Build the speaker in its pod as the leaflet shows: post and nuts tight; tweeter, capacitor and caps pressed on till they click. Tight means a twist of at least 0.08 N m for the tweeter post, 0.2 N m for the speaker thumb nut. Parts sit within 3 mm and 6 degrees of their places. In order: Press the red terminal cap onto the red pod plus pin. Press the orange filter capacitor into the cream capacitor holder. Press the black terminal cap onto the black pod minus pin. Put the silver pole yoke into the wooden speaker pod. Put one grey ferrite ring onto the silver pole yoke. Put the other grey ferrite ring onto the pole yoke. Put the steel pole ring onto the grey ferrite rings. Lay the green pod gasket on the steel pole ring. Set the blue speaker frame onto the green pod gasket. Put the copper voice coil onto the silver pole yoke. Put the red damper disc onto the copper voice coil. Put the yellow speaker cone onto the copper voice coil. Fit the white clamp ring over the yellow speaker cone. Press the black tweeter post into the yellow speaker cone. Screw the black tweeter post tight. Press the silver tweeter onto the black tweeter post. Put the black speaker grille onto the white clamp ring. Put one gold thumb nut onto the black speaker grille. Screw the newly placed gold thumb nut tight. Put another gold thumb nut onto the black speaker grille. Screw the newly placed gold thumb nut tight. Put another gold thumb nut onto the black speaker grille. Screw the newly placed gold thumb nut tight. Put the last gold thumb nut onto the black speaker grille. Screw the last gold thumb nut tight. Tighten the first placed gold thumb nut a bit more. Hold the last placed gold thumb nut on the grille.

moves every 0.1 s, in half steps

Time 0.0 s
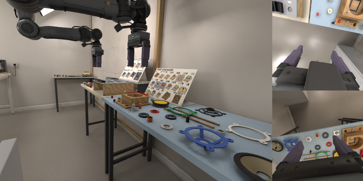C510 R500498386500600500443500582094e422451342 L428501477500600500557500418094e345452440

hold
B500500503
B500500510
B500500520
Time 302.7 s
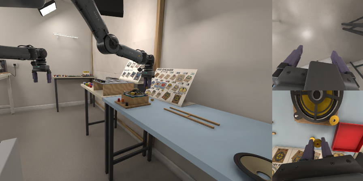C510 R521538489500600500417500556025e460470425 L320535486500600500600500500094e304486397

R495494471500412502500
R495494471502412502500
R493494468502410500500
R493494468500410500500
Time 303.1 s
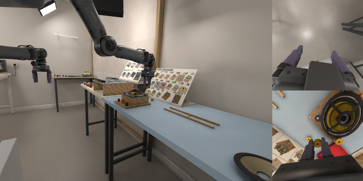C510 R520536482500600500401500489025e458474419 L320535486500600500600500500094e304486397

R495494471500412500500
R495494471500412502500
R493494470500412502500
R493494470502412500500
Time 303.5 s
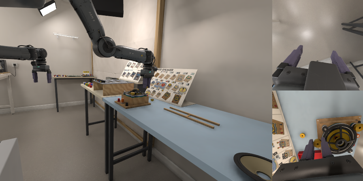C510 R519535476499600500430500428025e457476415 L320535486500600500600500500094e304486397

R495494469502410500500
R495494469500412500500
R494492473500416500500
R494494475500422502500
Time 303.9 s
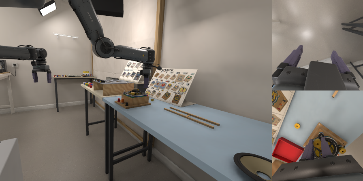C510 R517533469500600501490500400025e456477414 L320535486500600500600500500094e304486397

R495498481500436502500
R496502485500452500500
R497506491500472500500e497504493
R499510496500490502500e498504489
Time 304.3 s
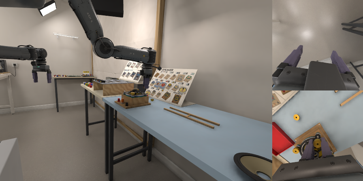C510 R517534466499600500521500402025e456476414 L320535486500600500600500500094e304486397

R500512498500498500500e502502490
R502510498
hold
hold
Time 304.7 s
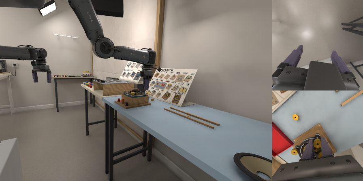C510 R517536466499600500522500402025e457477413 L320535486500600500600500500094e304486397

R500500502
hold
hold
R502506498
